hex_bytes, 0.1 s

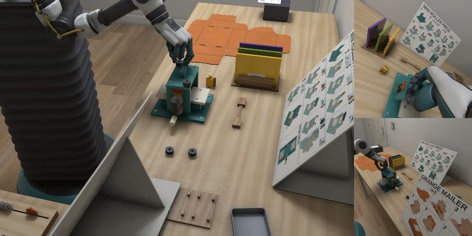R 0 585 1052, -1 100 0, 88 1 -47, 14, tips 16 32 124, 24 60 125, 6 62 125, -10 40 61, -21 40 55. Base. Camera 720, -1 61 79, 100 1 0

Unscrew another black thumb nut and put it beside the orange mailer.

80080080080F7FD578FFF80080080080080F803800800800800800800800800800800800800
